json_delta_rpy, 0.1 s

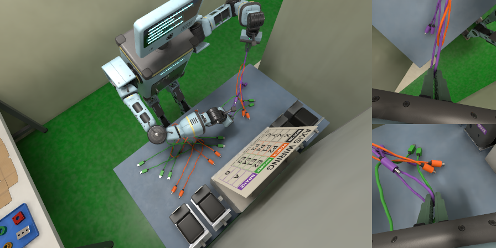R 501 138 86, 11 63 -77, 99 -17 0, 6. L 288 460 259, -3 4 -100, -82 -57 0, 5. Base. Camera 807 -381 1198, -37 23 -90, 64 76 -7

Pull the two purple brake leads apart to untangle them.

{"right": {"grip": 0.00}, "left": {"position": {"x": 0.2, "y": 3.1, "z": 4.4}, "grip": 0.00}}
